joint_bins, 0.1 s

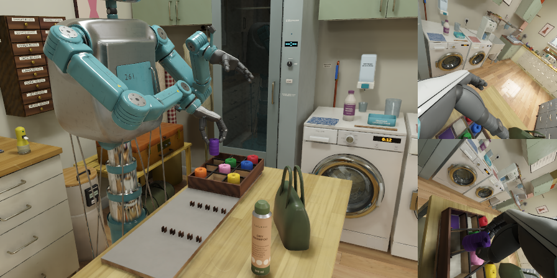R joints 55 5 -89 102 11 -82 48, 393 85 150, 24 -19 -95, 74 67 5, 32, tips 15 23 124, 21 71 125, 4 70 125. L joints 32 22 -23 143 7 -110 124, 464 164 394, 67 -59 -45, -48 -81 35, 96, tips 15 12 123, 21 -106 124, 4 -106 125. Torso joints 410. Base. Camera 922 -1004 551, -43 85 -31, 90 44 -2

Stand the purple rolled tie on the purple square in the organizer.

127 116 128 112 127 131 129 47 128 128 128 128 128 128 128 128 128 129 128 128 128 128 127 128 255 128 128 128 128 128 128 128 128 128 127 128 128 128
